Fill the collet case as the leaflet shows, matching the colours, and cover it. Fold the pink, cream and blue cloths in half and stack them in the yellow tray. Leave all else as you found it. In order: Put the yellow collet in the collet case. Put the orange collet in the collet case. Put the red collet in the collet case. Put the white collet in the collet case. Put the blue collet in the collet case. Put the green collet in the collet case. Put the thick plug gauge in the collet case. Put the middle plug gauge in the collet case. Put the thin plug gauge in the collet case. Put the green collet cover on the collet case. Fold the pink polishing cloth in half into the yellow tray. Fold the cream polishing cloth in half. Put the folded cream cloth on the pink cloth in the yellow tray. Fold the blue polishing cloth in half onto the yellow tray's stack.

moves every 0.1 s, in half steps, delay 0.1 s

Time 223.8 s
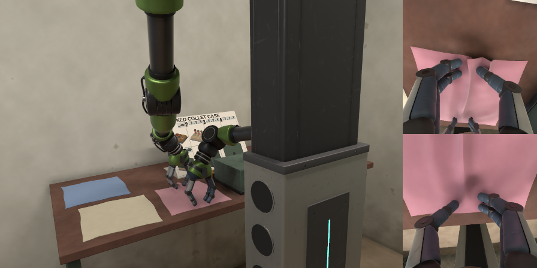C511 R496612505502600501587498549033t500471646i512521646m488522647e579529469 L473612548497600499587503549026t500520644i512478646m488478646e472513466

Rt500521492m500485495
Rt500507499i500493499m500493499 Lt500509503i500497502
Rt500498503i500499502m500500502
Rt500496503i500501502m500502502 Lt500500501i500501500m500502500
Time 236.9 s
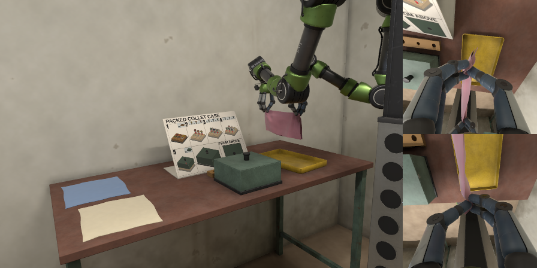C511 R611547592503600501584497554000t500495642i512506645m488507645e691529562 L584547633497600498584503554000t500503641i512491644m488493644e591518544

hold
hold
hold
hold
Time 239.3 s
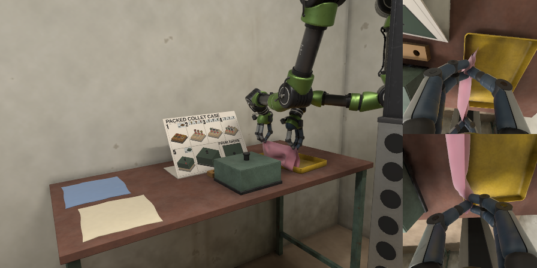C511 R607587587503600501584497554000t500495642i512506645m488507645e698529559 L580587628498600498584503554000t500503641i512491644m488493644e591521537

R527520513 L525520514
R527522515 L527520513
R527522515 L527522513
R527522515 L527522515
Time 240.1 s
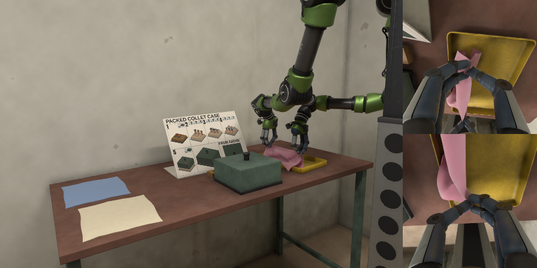C511 R615594592503600501584497554000t500495642i512506645m488507645e702529556 L588594633497600498584503554000t500503641i512491644m488493644e593519542

R530528516 L530528516
R528530517 L530530516
R527530515 L530528516
R530530516 L528528517t500483490
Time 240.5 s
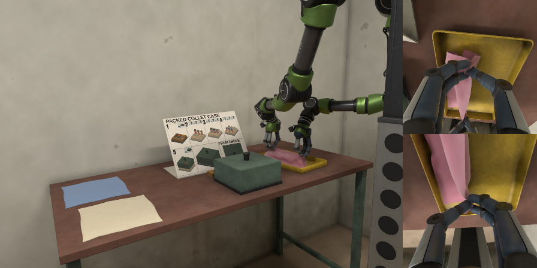C511 R619599595503600501584497554000t500495642i512506645m488507645e703528555 L593599636497600498584503554000t500503641i512491644m488493644e594517546

R530530516 L528528517
R530528516 L528526517
R527526515 L529526514
R527524515 L527522515
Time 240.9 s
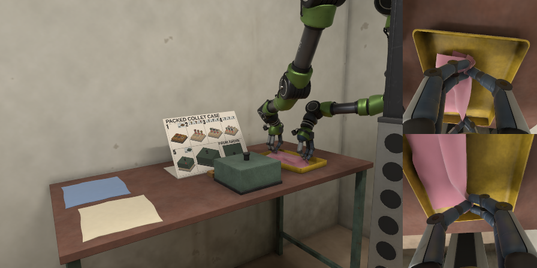C511 R624604598503600501584497554000t500495642i512506645m488507645e703528554 L598604639497600498584503554000t500503641i512491644m488493644e595514551

R527522513 L527520513
R525520514 L525518514
R522516512 L522516512
R520512511 L520512511
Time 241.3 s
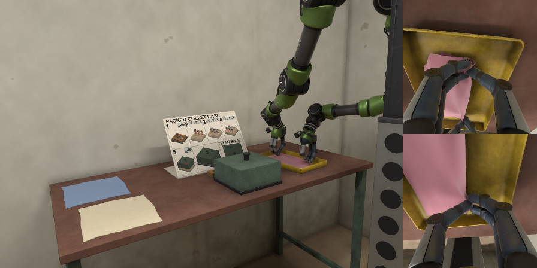C511 R628608601503600501584497554000t500495642i512506645m488507645e703528553 L602608642497600498584503554000t500503641i512491644m488493644e596510558

R517510508 L517510508
R514508506 L512506505
hold
L504500499
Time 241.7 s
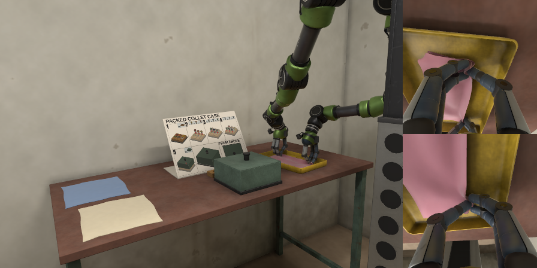C511 R631610602503600501584497554000t500495642i512506645m488507645e702528552 L605610644497600498584503554000t500503641i512491644m488493644e597505564

hold
hold
hold
R496496499 L496494499
R491492498 L491490498
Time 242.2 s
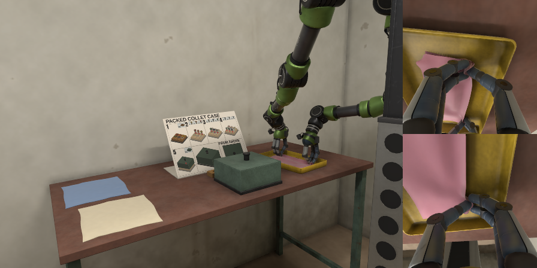C511 R632610603503600501584497554000t500495642i512506645m488507645e702528552 L605610644497600498584503554000t500503641i512491644m488493644e597504565

R482484495 L482482495
R475476486 L475474486
R464464477 L464462475
R456454469 L457452467
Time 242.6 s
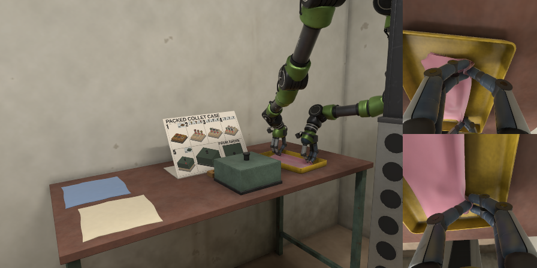C511 R630608603503600501584497554000t500495642i512506645m488507645e702528553 L603608644497600498584503554000t500503641i512491644m488493644e596507561

R449444463 L449442461
R446436460 L444436460
R444430460 L443430461
R443428463 L443428461
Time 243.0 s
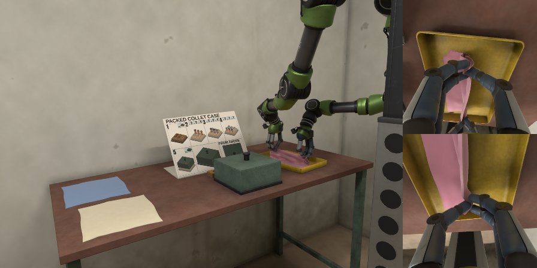C511 R622600598503600502584496554000t500495642i512506645m488507645e703528554 L596600639498600499584503554000t500503641i512491644m488493644e594516549

R443424461 L443424461
R443422461 L443422463
R445422462 L443424463
R448428463 L446428464
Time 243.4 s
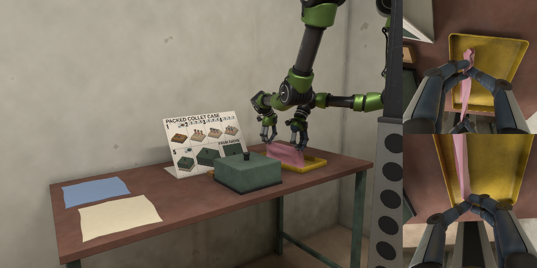C511 R613588592503600502584496554000t500495642i512506645m488507645e701529557 L586588633498600499584502554000t500503641i512491644m488493644e592520540

R448440463 L448440463
R449456463 L450456465
R450472465 L451474467
R453486468 L453486468
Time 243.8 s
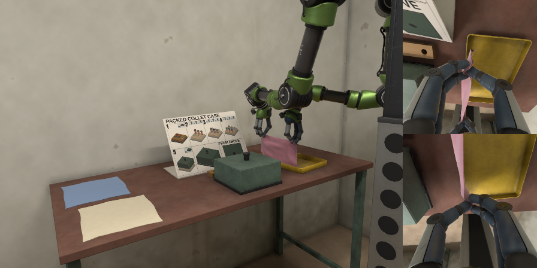C511 R604578586503600502584496554000t500495642i512506645m488507645e696529560 L578578627498600499584503554000t500503641i512491644m488493644e590522535

R460498472 L459496473
R468504476 L469502478
R481504485 L481504485
hold
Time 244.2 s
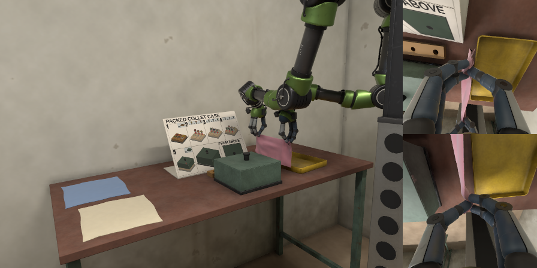C511 R597577581503600501584496554000t500495642i512506645m488507645e691529562 L570577623498600499584503554000t500503641i512491644m488493644e589522533

hold
hold
hold
R501502498
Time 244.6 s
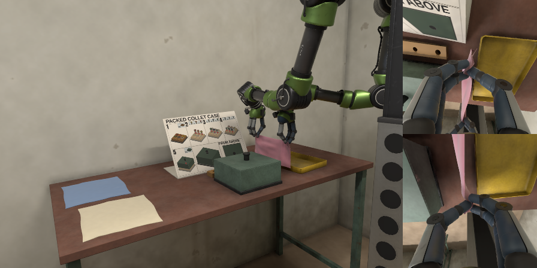C511 R596577581503600501584497554000t500495642i512506645m488507645e690529562 L569577622498600499584503554000t500503641i512491644m488493644e588522533

R501512498e500512500 L500510500e499510502
R501526498e500528500 L500526500e499526502
R502538499e500542500 L501538498e499540502
R502538499e498542501 L501538498e499542502
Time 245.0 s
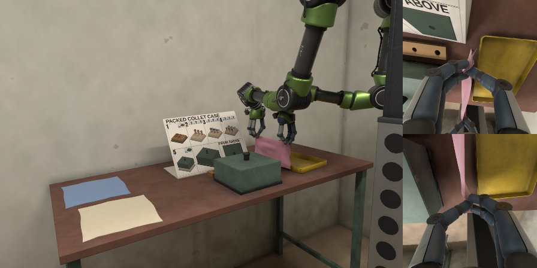C511 R596579580503600501584497554000t500495642i512506645m488507645e690530562 L569579622498600498584503554000t500503641i512491644m488493644e588524533

R502526499e498530501 L502526499e499530502
hold
R501504498
L501500498
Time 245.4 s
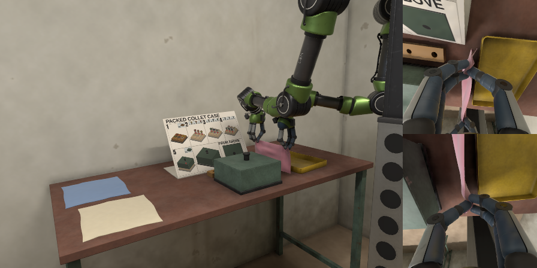C511 R596584581503600501584497554000t500495642i512506645m488507645e690536562 L569584622498600498584503554000t500503641i512491644m488493644e588529533

hold
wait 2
R502480499 L502480499
R499462498 L499462498
R491450492 L492450494
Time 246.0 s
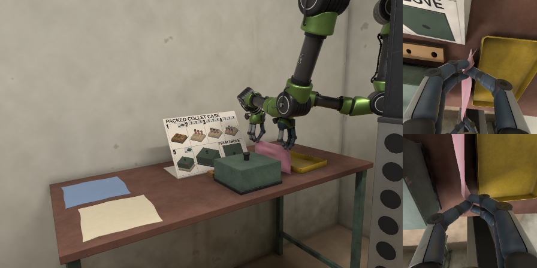C511 R596584581503600501584497554000t500495642i512506645m488507645e690536562 L569584622498600498584503554000t500503641i512491644m488493644e588530533

R488452489 L487452491
R511466503 L511466503
R534480517 L534480517
R514492506 L516492506
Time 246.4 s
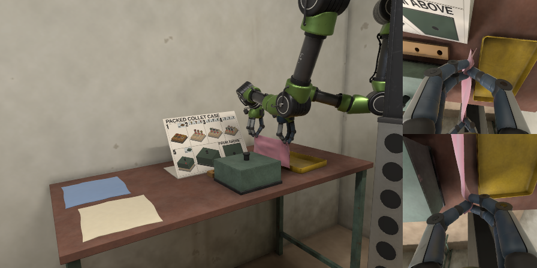C511 R595576580503600502584497554000t500495642i512506645m488507645e689536563 L568576621498600499584503554000t500503641i512491644m488493644e588529533

R484498488 L484496488
R491500492 L494498493
R519500509 L519500509
R517498508 L517500508
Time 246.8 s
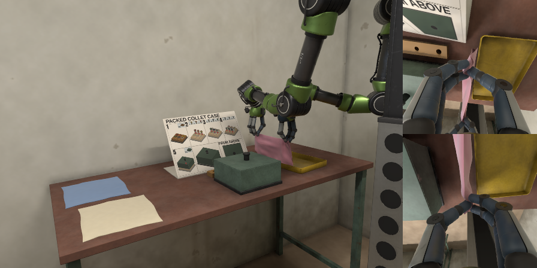C511 R595576580503600501584497554000t500495642i512506645m488507645e689536563 L569575621497600499584503554000t500503641i512491644m488493644e588529533

R494498493 L494500493
R484500488 L484500488
R489504491 L489504491
R499510496 L497508497
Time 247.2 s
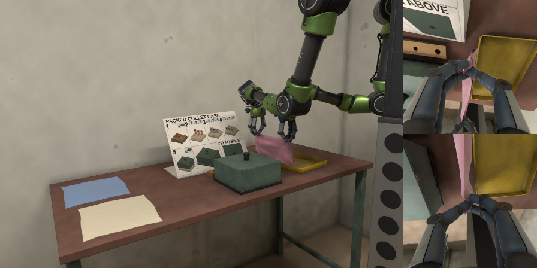C511 R596576581503600501584497554000t500495642i512506645m488507645e689536562 L570576622497600498584503554000t500503641i512491644m488493644e588529533

R502512499 L500512500
R504510499 L502508499
hold
hold
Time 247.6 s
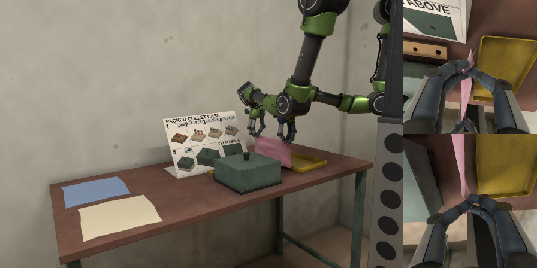C511 R595577581503600501584497554000t500495642i512506645m488507645e689536562 L569577622498600499584503554000t500503641i512491644m488493644e588529533

hold
hold
hold
hold
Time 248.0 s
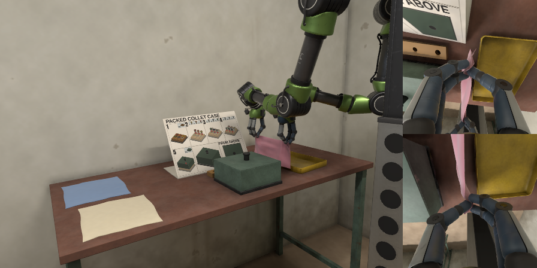C511 R596578581503600501584497554000t500495642i512506645m488507645e690536562 L569577622497600499584503554000t500503641i512491644m488493644e588529533

hold
hold
hold
hold
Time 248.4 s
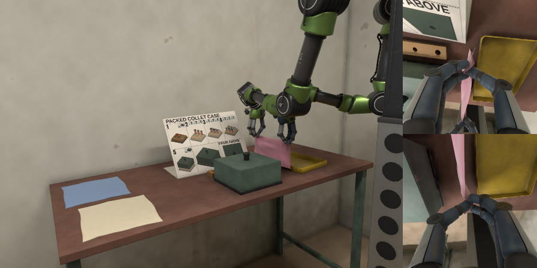C511 R596578581503600501584497554000t500495642i512506645m488507645e690536562 L569577622498600498584503554000t500503641i512491644m488493644e588529533

hold
hold
hold
hold
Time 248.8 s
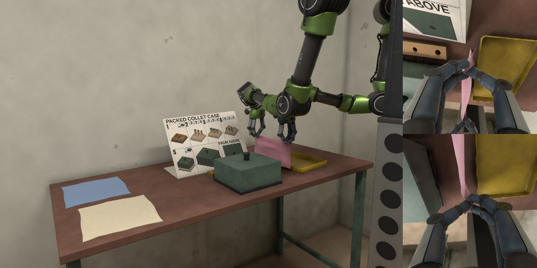C511 R596578581503600501584497554000t500495642i512506645m488507645e690536562 L569577622498600499584503554000t500503641i512491644m488493644e588529533

hold
hold
hold
R506496505 L507498504
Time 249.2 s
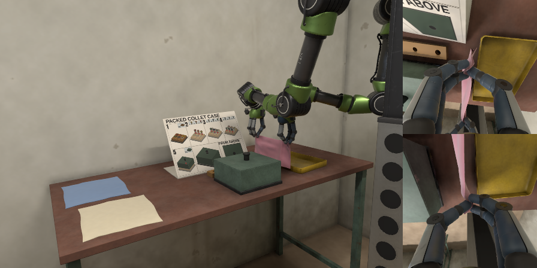C511 R596578581503600501584497554000t500495642i512506645m488507645e690536562 L569577622498600499584503554000t500503641i512491644m488493644e588529533

R514494511 L516496512
R529492521 L530494523
R546492528 L544492531
R564494540 L564494540
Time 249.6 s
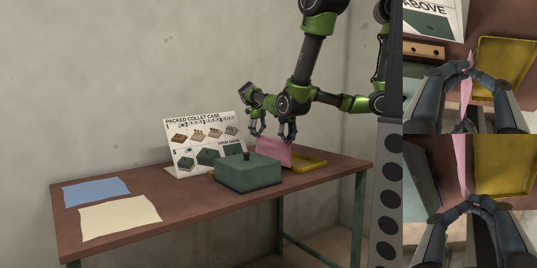C511 R597577582503600501584497554000t500495642i512506645m488507645e691536562 L571577623498600498584503554000t500503641i512491644m488493644e588529534

R579496548 L579496548
R592498556 L591498554
R599498560 L599498560
R602500564 L602498564
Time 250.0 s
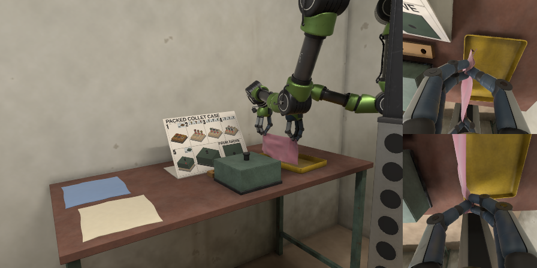C511 R608576590503600501584497554000t500495642i512506645m488507645e697536559 L582577631497600498584503554000t500503641i512491644m488493644e591527539

R604500563 L605498565
R602500564 L602498564
R601500560 L602498562
R596500557 L594498558502502499500
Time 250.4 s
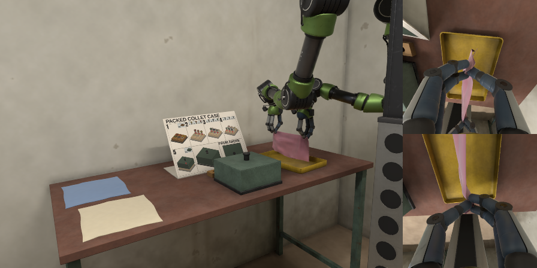C511 R625576600502600501584498554000t500495642i512506645m488507645e703535553 L599577641497600498584503554000t500503641i512491644m488493644e596524547

R589500553 L589500553
R578504546 L577502548
R566506541 L566504541
R553512532 L553510532
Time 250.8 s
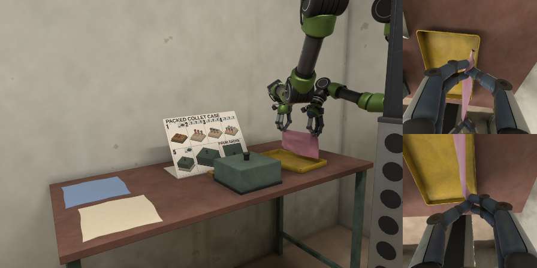C511 R640577610502600501584498554000t500495642i512506645m488507645e702535549 L613577651497600498585503553000t500503641i512491644m488493644e601518556

R543516525 L542514523
R530522516 L530522516
R522528510 L522526510
R512530505 L512528505
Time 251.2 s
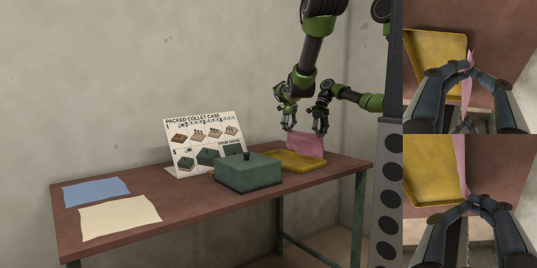C511 R647579615502600501584497554000t500495642i512506645m488507645e701535548 L621579656497600498585503553000t500503641i512491644m488493644e604514561

R504528501 L504528499
R496524495 L496524495
R491520492 L490520493
R484514488 L484514488
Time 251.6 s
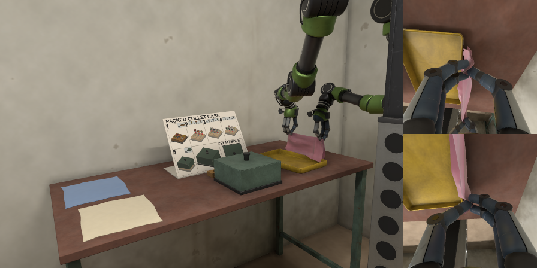C511 R649584615503600501584497554000t500495642i512506645m488507645e701535547 L623584656497600498585503553000t500503641i512491644m488493644e605513563

R478508483 L478508483
R473504481 L475504480
R473504479 L473502479
R470506477 L470506477
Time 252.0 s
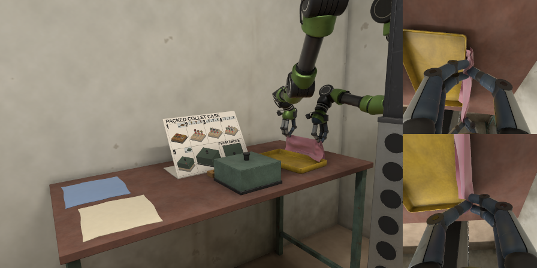C511 R646586614503600501584497554000t500495642i512506645m488507645e702535547 L620586655497600499585503553000t500503641i512491644m488493644e603514561

R470508477 L469506478
R468510476 L466512477
R465512475 L466512477
R465516475 L464516475
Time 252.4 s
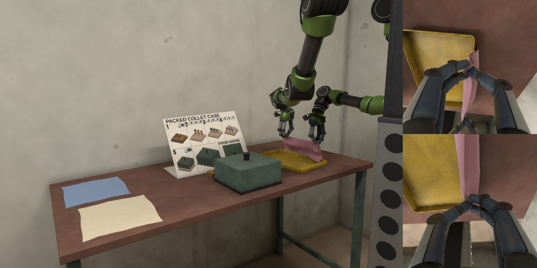C511 R641587610503600501584496554000t500495642i512506645m488507645e703535548 L615588651497600499585503553000t500503641i512491644m488493644e601517557

R465520475 L464520475
R465524475 L465522475
R465526475 L466526477
R466528477 L465528475
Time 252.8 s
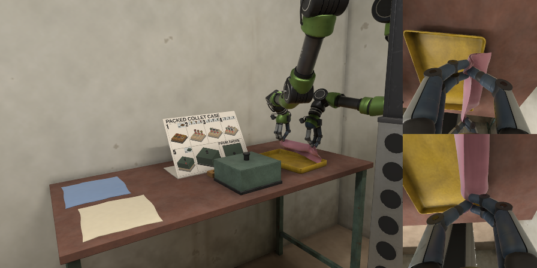C511 R636591607503600501584496554000t500495642i512506645m488507645e704535549 L609591648498600499585503553000t500503641i512491644m488493644e599519554

R469528478 L469528478
R478520481 L478520481
R488512489 L486512489
hold
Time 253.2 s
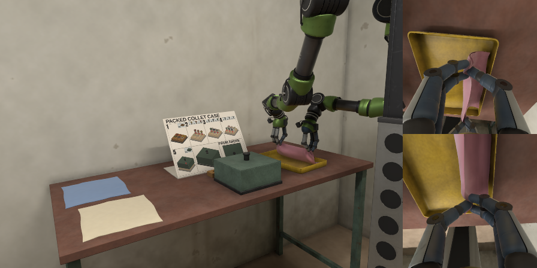C511 R630595604503600501584496554000t500495642i512506645m488507645e704535551 L604595645498600499585503553000t500503641i512491644m488493644e597521551

R499500496
hold
L501498498
R496502495 L496502495
R489510491500502500500 L489510491
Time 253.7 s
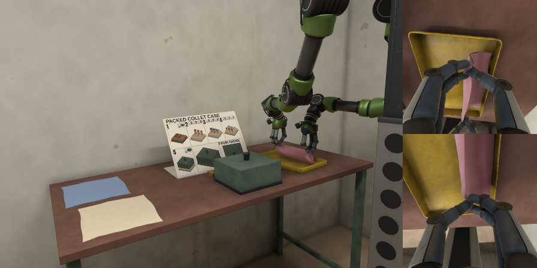C511 R630596603503600501584497554000t500495642i512506645m488507645e704535551 L603596644497600499585503553000t500503641i512491644m488493644e597521551

R481520485 L481518485
R476528482 L476526482
R473530481 L473528481
R471530479 L471530479
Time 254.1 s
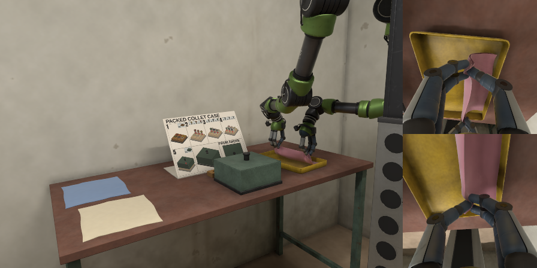C511 R627599601503600501585497553000t500495642i512506645m488507645e704535552 L601599642498600499585503553000t500503641i512491644m488493644e596522550

R471530479 L471528479
R471528479 L471528479
R473526479 L471526479
R473524479 L471524479
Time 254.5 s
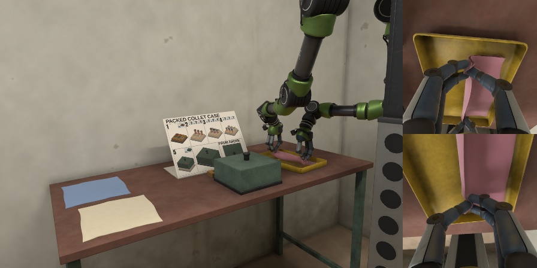C511 R622604598503600501585496553000t500495642i512506645m488507645e703535554 L596604639498600499585503553000t500503641i512491644m488493644e595522549

R473522479 L473522479
R473520481 L473520479
R473516481 L473516481
R476514482 L476514482
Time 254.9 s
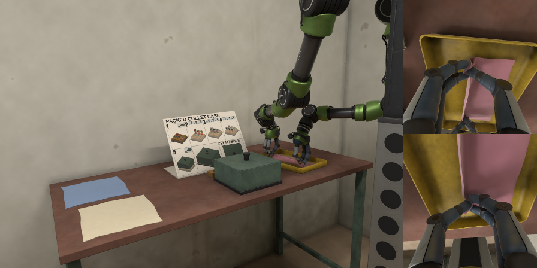C511 R618608595503600501585496553000t500495642i512506645m488507645e701536556 L591608636498600499585503553000t500503641i512491644m488493644e593523547

R478512481 L478510483
R480510483 L478510483
R481506487 L483508486
R486504489 L486506489
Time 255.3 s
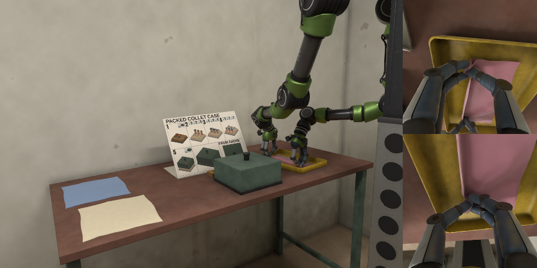C511 R614610593503600501585496553000t500495642i512506645m488507645e700536557 L588610634498600499585503553000t500503641i512491644m488493644e592524546

R491502492
Li500514494
hold
hold
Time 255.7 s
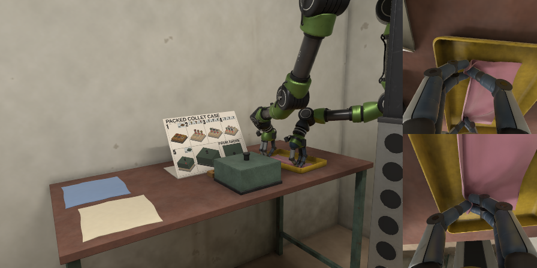C511 R613610592503600501585497553000t500495642i512506645m488507645e699536558 L586610633498600499585503553000t500503641i512491644m488493644e591524545

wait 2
R499498498t500517490i500486493m500486493 L497498497t500486492i500512494m500515493
R499496496t500507497i500495498m500495498 L497496497t500497498i500505498m500506498
R497494497t500491502i500508501m500507501 L496496495t500511503i500495501m500493501
R494494495t500490503i500509502m500508502 L496496495t500514504i500493502m500491502
R494494495t500481503i500517502m500516502 L494496493t500521504i500486502m500483502
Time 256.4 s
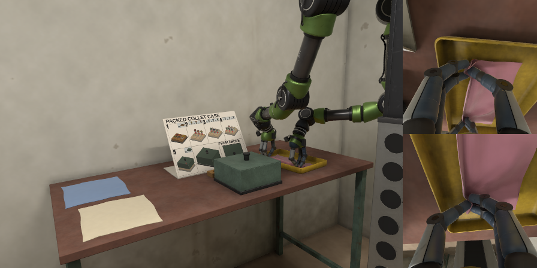C511 R612610592503600501585497553000t500494643i512507645m488508645e699536558 L586610633498600499585503553000t500505642i512490645m488492645e591524545

R494496493t500487501i500512501m500512501 L494494493t500514502i500490501m500488501
R494496495t500492500m500508500 L494494495t500507501i500494501m500493501
R496494495t500498500i500502500m500502500 L497492497
R494490495 L494490495
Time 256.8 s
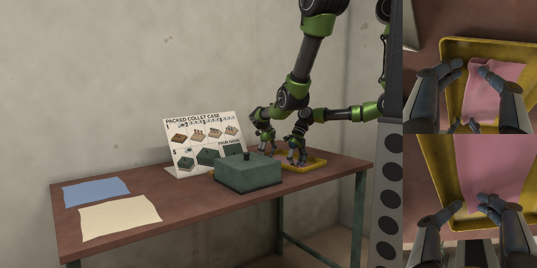C511 R611609591503600501585497553028t500477645i512522646m488522646e698536558 L585609632498600499585503553028t500524645i512479646m488478646e591525544

R491486492 L491486492
R486482489 L486482487
R483480486 L483478486
R481476485 L481476485
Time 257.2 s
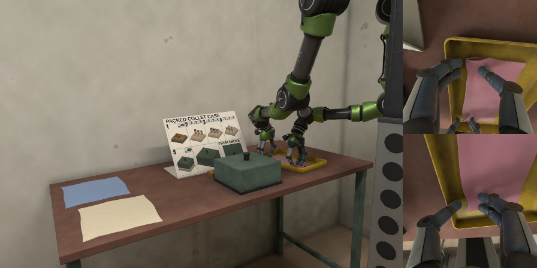C511 R610608590503600501585497553028t500477645i512522647m488522647e698536559 L584608632497600499585503553029t500524646i512478647m488478647e591525543

R481472487 L481470487
R484464488 L486464489
R489458491 L491458490
R494452493 L494452493
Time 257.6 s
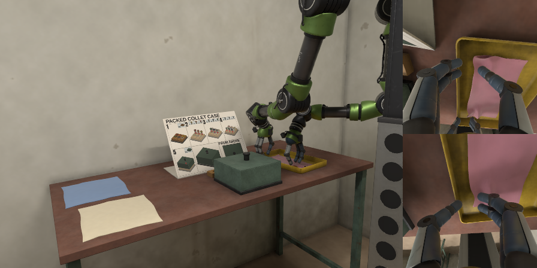C511 R607603588503600501585497553028t500477645i512522647m488522647e697536559 L581603630497600499585503553029t500524646i512478647m488478647e590527540

R499452496 L496452495
R499464498 L499464498
hold
hold
